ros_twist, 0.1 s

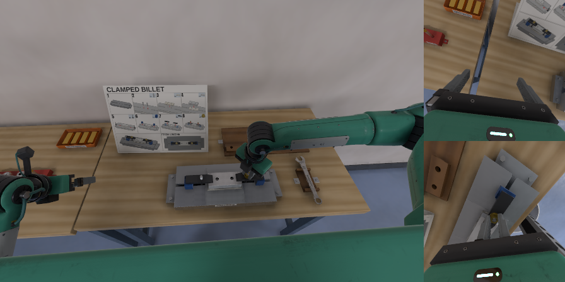R 426 -158 953, 0 1 -100, -77 -64 0, 17. L 410 430 1003, 51 3 -86, 6 -100 0, 110. Base. Head -4 52. Camera 129 -4 1543, 61 -4 -79, -7 -100 0

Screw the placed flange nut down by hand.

right_twist: {linear: {x: 0.001, y: 0.007, z: -0.002}, angular: {x: 0.00, y: -0.02, z: -0.16}}
right_gripper: {position: 0.013}
left_twist: {linear: {x: 0.000, y: 0.000, z: 0.000}, angular: {x: 0.00, y: 0.00, z: 0.00}}
left_gripper: {position: 0.110}
cmd_vel: {linear: {x: 0.000, y: 0.000}, angular: {z: 0.00}}
head: {pan: 0.00, tilt: 0.00}
